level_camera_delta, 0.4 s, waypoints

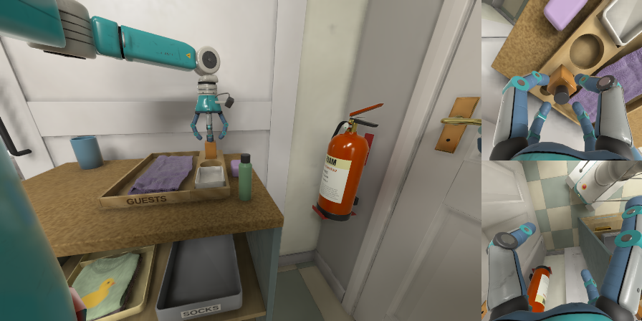R 296 39 119, 1 100 -1, -73 1 68, 98, tips 0 -56 123, 96 0 108, 0 56 123, -96 0 108. L -101 107 531, 0 100 0, 15 0 -99, 54, tips 0 34 123, 33 0 123, 0 -33 123, -33 0 123. Base. Head 43 20. Camera 208, 0 34 94, 100 0 0

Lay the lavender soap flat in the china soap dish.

R501500500500500500499t500500500i500500500m500500500r500500500 L549487461500499500532t500516500i517500500m500484500r484500500 B500500501
